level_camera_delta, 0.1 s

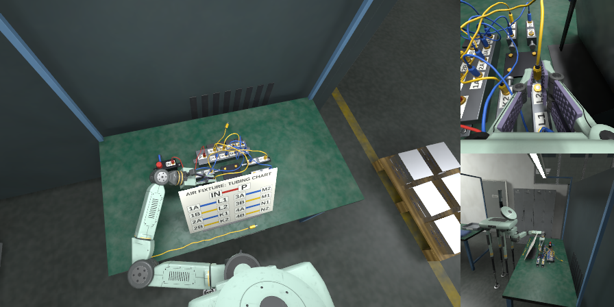R -10 1078 372, 86 49 15, 17 1 -98, 12. Base. Camera 1189, 7 90 43, 100 -8 0

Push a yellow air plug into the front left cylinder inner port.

R501520500501500499488 B500500500
